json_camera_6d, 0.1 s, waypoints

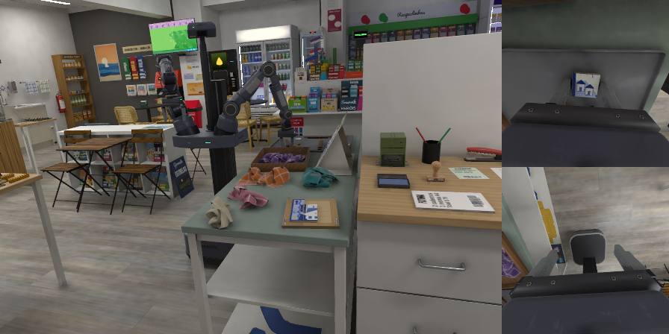R -432 -273 1980, 7 96 29, -95 -2 32, 110. L 244 -130 2336, 7 96 28, -92 -4 39, 57. Base. Camera 576, -8 -96 -28
{"right": {"position": [-0.432, -0.273, 1.980], "rotation": [-0.314, 0.296, -0.902, -0.946, -0.023, 0.322], "gripper": 0.110}, "left": {"position": [0.244, -0.130, 2.336], "rotation": [-0.382, 0.287, -0.878, -0.921, -0.044, 0.387], "gripper": 0.057}, "base": [0.000, 0.000, 0.000]}

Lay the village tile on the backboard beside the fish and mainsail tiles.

{"right": {"position": [-0.432, -0.273, 1.980], "rotation": [-0.314, 0.295, -0.902, -0.946, -0.022, 0.323], "gripper": 0.110}, "left": {"position": [0.245, -0.131, 2.336], "rotation": [-0.383, 0.292, -0.876, -0.920, -0.037, 0.389], "gripper": 0.043}, "base": [-0.001, 0.000, 0.000]}
